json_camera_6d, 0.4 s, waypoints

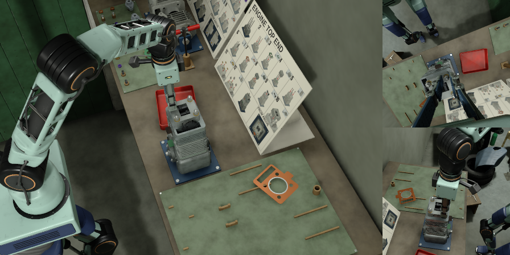R -59 -77 1583, 8 60 80, -22 -77 60, 21. Base. Camera 1469, -7 -60 -80
{"arm": {"position": [-0.059, -0.077, 1.583], "rotation": [-0.972, 0.224, -0.076, -0.223, -0.767, 0.601], "gripper": 0.021}, "base": [0.000, 0.000, 0.000]}

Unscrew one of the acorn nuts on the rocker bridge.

{"arm": {"position": [-0.060, -0.079, 1.583], "rotation": [-0.740, -0.502, 0.447, 0.668, -0.623, 0.407], "gripper": 0.021}, "base": [0.000, 0.000, 0.000]}
